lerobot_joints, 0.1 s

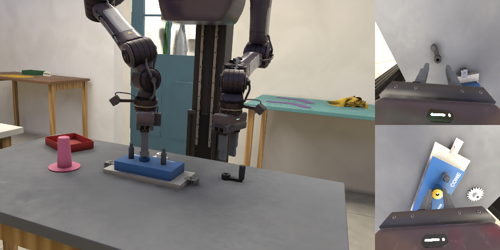R joints 61 2 -107 62 -60 -17 -153, 419 19 73, 0 0 -100, -84 -54 0, 25. L joints -24 -4 1 105 15 -81 59, 319 239 77, 0 -1 -100, 97 -22 0, 42. Torso joints 945. Base. Camera 1228 546 362, -88 -43 -21, -44 89 5
{"right_j1.pos": 61.1, "right_j2.pos": 2.4, "right_j3.pos": -107.3, "right_j4.pos": 62.3, "right_j5.pos": -60.3, "right_j6.pos": -17.3, "right_j7.pos": -153.0, "right_grip.pos": 23, "left_j1.pos": -23.8, "left_j2.pos": -3.6, "left_j3.pos": 1.3, "left_j4.pos": 104.9, "left_j5.pos": 15.2, "left_j6.pos": -80.7, "left_j7.pos": 59.4, "left_grip.pos": 39, "t1.pos": 944.8, "forward.pos": 0.0, "left.pos": 0.0, "turn_left.pos": 0.0}

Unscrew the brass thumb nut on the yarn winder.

{"right_j1.pos": 61.2, "right_j2.pos": 2.4, "right_j3.pos": -107.3, "right_j4.pos": 62.3, "right_j5.pos": -60.4, "right_j6.pos": -17.3, "right_j7.pos": -153.0, "right_grip.pos": 33, "left_j1.pos": -23.8, "left_j2.pos": -3.6, "left_j3.pos": 1.3, "left_j4.pos": 104.9, "left_j5.pos": 15.2, "left_j6.pos": -80.7, "left_j7.pos": 59.4, "left_grip.pos": 39, "t1.pos": 944.8, "forward.pos": 0.0, "left.pos": 0.0, "turn_left.pos": 0.0}
